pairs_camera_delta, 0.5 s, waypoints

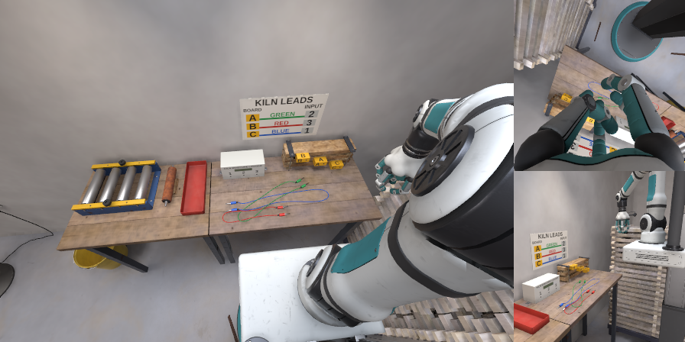R 421 43 635, 10 64 76, -94 -20 29, 38, tips 0 27 99, 18 -6 147, 16 22 147, -16 22 147, -18 -6 147. Base. Camera 975, 0 -59 -80

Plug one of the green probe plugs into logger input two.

position x=+10 y=-21 z=+46 rotation rx=+2.2 ry=+17.1 rz=+11.9 grip=-1 thumb thumb_x=+0 thumb_y=+0 thumb_z=+0 index index_x=+0 index_y=+0 index_z=+0 middle middle_x=+0 middle_y=+0 middle_z=+0 ring ring_x=+0 ring_y=+0 ring_z=+0 little little_x=+1 little_y=+0 little_z=+0 | base forward=+0 left=+0 turn_left=+0.0
